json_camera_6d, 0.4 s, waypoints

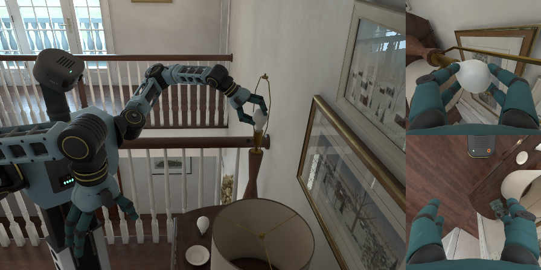R -209 194 646, -1 86 51, 68 -37 64, 112, tips 19 -66 131, 19 66 131, -19 66 131, -19 -66 131. L 213 -75 1183, 73 64 23, 66 -58 -48, 45, tips 19 31 131, 19 -30 131, -19 -29 131, -19 30 131. Camera 1973, 1 -86 -51
{"right": {"position": [-0.209, 0.194, 0.646], "rotation": [-0.734, -0.354, 0.580, 0.679, -0.366, 0.636], "gripper": 0.112, "thumb": [0.019, -0.066, 0.131], "index": [0.019, 0.066, 0.131], "middle": [-0.019, 0.066, 0.131], "ring": [-0.019, -0.066, 0.131]}, "left": {"position": [0.213, -0.075, 1.183], "rotation": [0.171, -0.505, 0.846, 0.660, -0.579, -0.479], "gripper": 0.045, "thumb": [0.019, 0.031, 0.131], "index": [0.019, -0.030, 0.131], "middle": [-0.019, -0.029, 0.131], "ring": [-0.019, 0.030, 0.131]}}

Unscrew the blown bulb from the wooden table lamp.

{"right": {"position": [-0.208, 0.194, 0.646], "rotation": [-0.734, -0.353, 0.580, 0.679, -0.367, 0.636], "gripper": 0.112, "thumb": [0.019, -0.066, 0.131], "index": [0.019, 0.066, 0.131], "middle": [-0.019, 0.066, 0.131], "ring": [-0.019, -0.066, 0.131]}, "left": {"position": [0.215, -0.074, 1.179], "rotation": [-0.641, -0.396, 0.658, 0.510, -0.860, -0.020], "gripper": 0.030, "thumb": [0.019, 0.020, 0.128], "index": [0.019, -0.014, 0.127], "middle": [-0.019, -0.017, 0.128], "ring": [-0.019, 0.015, 0.128]}}
